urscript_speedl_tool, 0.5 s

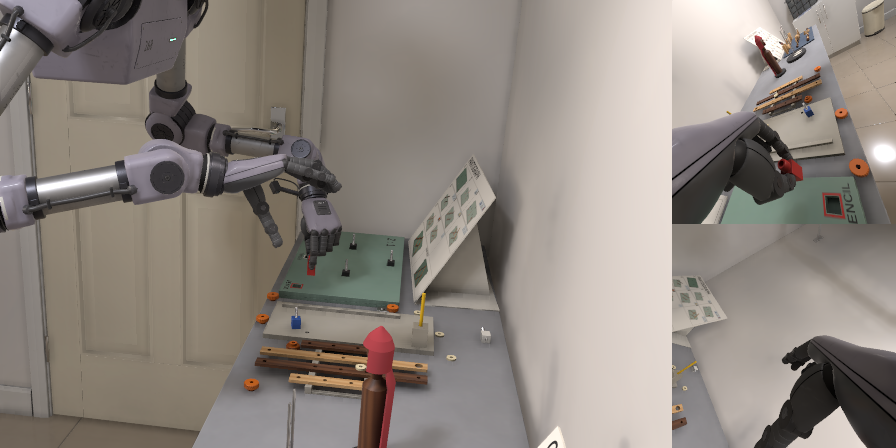R -31 344 1095, 71 71 1, 64 -64 42, 96, tips 15 -12 123, 26 105 124, 5 106 125, -16 106 122, -40 102 103. L -16 598 1548, -1 100 -3, -36 2 93, 4, tips 14 -33 124, 22 -59 125, 5 -46 63, -12 -43 56, -28 -40 51. Base. Camera 690, 2 31 95, 100 -6 0

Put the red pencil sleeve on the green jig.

speedl(in_tool([0.000, 0.000, 0.000, 0.00, 0.00, 0.00]), a=5) # right
rq_move(0) # right
set_thumb([0.000, 0.000, 0.000]) # right
set_index([0.000, 0.000, 0.000]) # right
set_middle([0.000, 0.000, 0.000]) # right
set_ring([0.000, 0.000, 0.000]) # right
set_little([0.000, 0.000, 0.000]) # right
speedl(in_tool([0.031, 0.066, 0.036, 0.01, 0.02, 0.14]), a=5) # left
rq_move(255) # left
set_thumb([0.000, 0.000, 0.000]) # left
set_index([0.000, 0.000, 0.000]) # left
set_middle([0.000, 0.000, 0.000]) # left
set_ring([0.000, 0.000, 0.000]) # left
set_little([0.000, 0.000, 0.000]) # left
set_base([0.000, 0.000, 0.000])
